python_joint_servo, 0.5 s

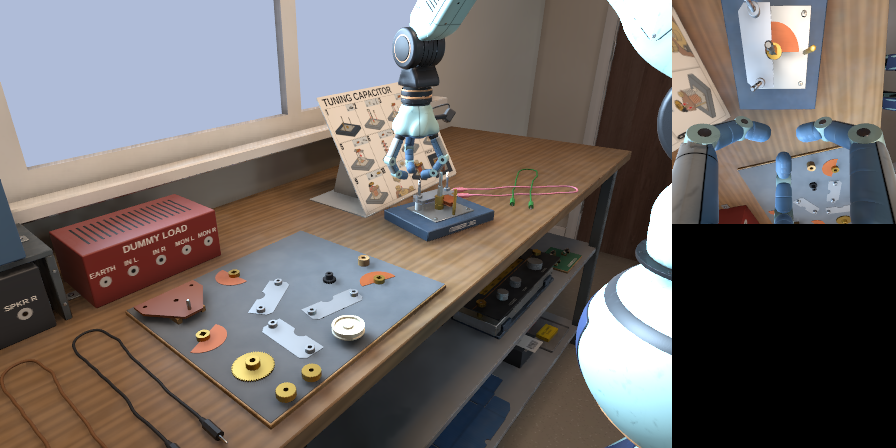R joints 15 30 101 2 42 -152, 475 -130 928, 0 -1 -100, -71 70 0, 32, tips 0 -24 133, 21 11 133, -21 12 133. Torso joints 286. Base. Camera -57 641 1234, 64 -65 -40, -72 -69 -3
arm.servo_j([0.258, 0.516, 1.770, 0.041, 0.732, -2.652])
arm.gripper.move(0.032)
arm.move_thumb(0.000, -0.024, 0.133)
arm.move_index(0.021, 0.011, 0.133)
arm.move_middle(-0.021, 0.012, 0.133)
torso.move(0.286)
base.move(0.000, 0.000, 0.000)

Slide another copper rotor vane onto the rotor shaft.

arm.servo_j([0.016, 0.473, 2.021, -0.007, 0.524, -2.326])
arm.move_index(0.021, 0.012, 0.133)
